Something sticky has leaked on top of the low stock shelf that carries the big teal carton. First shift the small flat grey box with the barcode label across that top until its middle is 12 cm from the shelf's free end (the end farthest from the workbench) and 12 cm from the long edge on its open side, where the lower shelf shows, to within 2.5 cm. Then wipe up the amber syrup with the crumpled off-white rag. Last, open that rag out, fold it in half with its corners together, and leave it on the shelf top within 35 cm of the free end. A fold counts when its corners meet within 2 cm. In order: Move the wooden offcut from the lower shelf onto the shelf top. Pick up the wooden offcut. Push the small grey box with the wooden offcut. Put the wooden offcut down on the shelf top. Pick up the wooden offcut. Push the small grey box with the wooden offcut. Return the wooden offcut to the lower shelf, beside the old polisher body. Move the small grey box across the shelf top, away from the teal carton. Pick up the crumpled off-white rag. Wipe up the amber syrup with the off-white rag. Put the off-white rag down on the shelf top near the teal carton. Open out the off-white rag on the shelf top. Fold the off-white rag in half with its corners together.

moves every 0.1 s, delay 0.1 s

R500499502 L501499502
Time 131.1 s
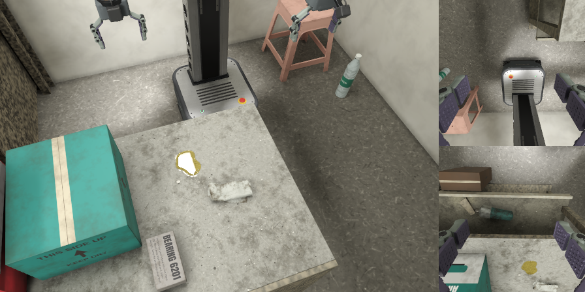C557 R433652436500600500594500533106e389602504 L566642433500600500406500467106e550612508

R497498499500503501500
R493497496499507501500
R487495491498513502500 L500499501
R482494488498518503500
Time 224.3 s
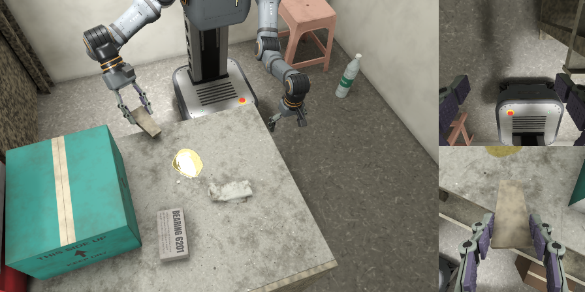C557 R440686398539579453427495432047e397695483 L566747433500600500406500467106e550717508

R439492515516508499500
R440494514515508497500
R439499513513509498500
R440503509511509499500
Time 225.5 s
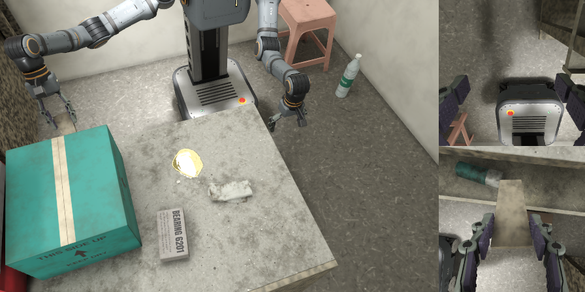C557 R381696397520591463409503458047e390683487 L566747433500600500406500467106e550717508

hold
R501499501
hold
hold
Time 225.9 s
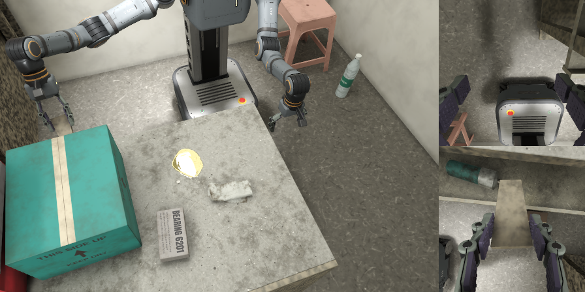C557 R380697397517591462409500459047e389683488 L566747433500600500406500467106e550717508

hold
hold
R502499502
hold
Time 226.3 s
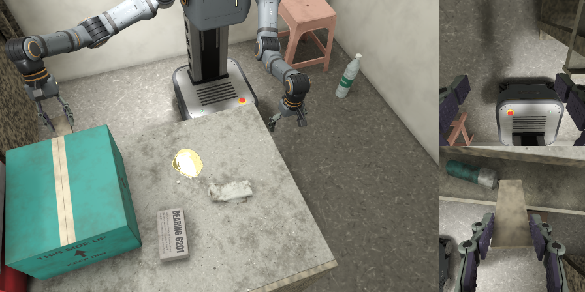C557 R380697397517591462409500459047e389683488 L566747433500600500406500467106e550717508

R502498502
hold
hold
hold
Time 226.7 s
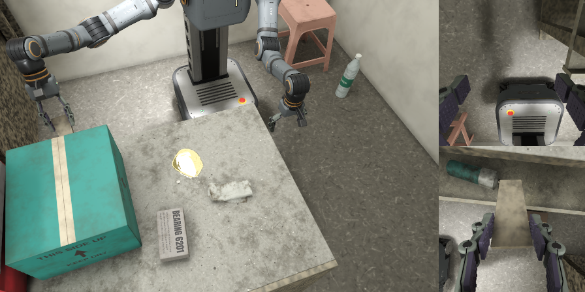C557 R380697397517591462409500459047e389683488 L566747433500600500406500467106e550717508

hold
R501501502 L500501501
R501506502e502508497 L500506501e500506499
R500512502e503515497 L500512501e500512499
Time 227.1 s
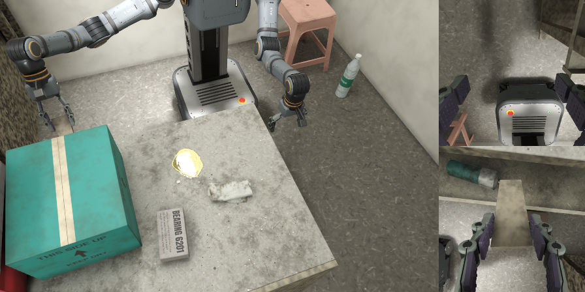C557 R380698397517591462409500459047e389683488 L566748433500600500406500467106e550717508

R500518502e503522496 L501518501e501519499
R500522501e502525497 L501522501e501522499
R501526502e501527499 L501527501e500525500
R501531502e499528502 L500532501e500528501
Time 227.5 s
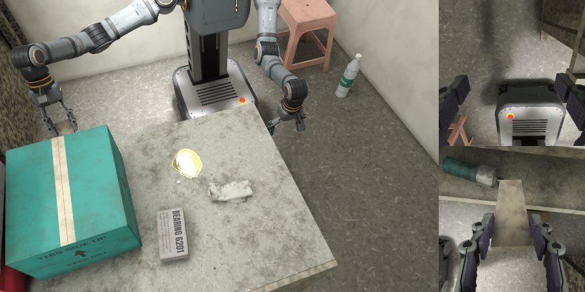C557 R380705397517591463409500459047e389689488 L566755433500600500406500467106e550723508

R501531502e499528502 L500531501e500527500
R501528502e500528500 L500528501e500526500
R501524502500500500500e502527497 L500524501e500525499
R501523502e502527498 L500524501e500525499
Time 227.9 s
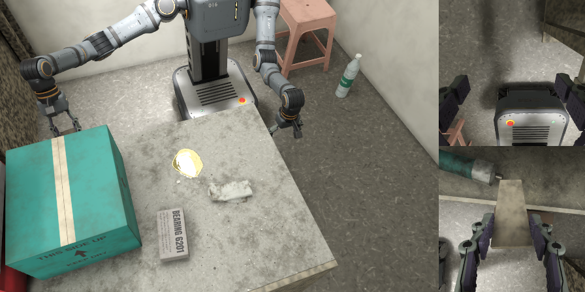C557 R380716397517591463409500459047e389699489 L566766433500600500406500467106e550733508

R500524502e502527498 L500525501e500525500
R500525502e501527499 L500526501e500525500
R500524502e501527498 L501525501e501525499
R501524501e501527499 L501525501e501525499
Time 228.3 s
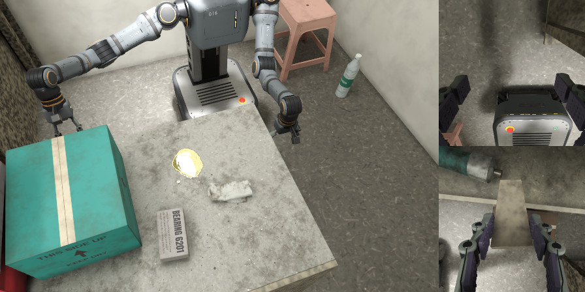C557 R380725397517591463409500459047e389708489 L566775433500600500406500467106e550743508

R501523501e502526498 L501523501e501524499
R501524501e501526499 L500524501e500524499
R500523502e501526498 L500523501e500524499
R500523502e501526499 L500524501e500524499
